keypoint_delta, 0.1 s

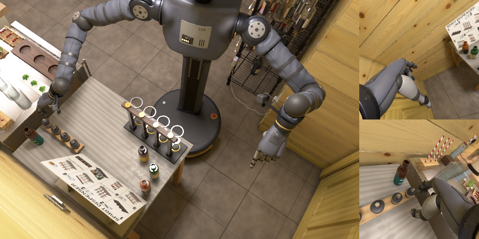R -567 1321 631, 2 99 -11, -100 2 -3, 49, tips 15 15 124, 23 79 125, 6 79 125, -10 40 66, -21 39 60. L 319 961 324, 0 100 0, 51 0 86, 72, tips 15 12 123, 15 -106 124, 6 -44 74, -10 -40 66, -21 -39 60. Base. Camera 1463, 4 91 42, 100 -4 0

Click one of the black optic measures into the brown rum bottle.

R463505477491503518500500521t500500500i500500500m500500501r500500500l500500500 L500500500498500496503500503t500500500i500499500m500500501r500500500l500500500 B500500500
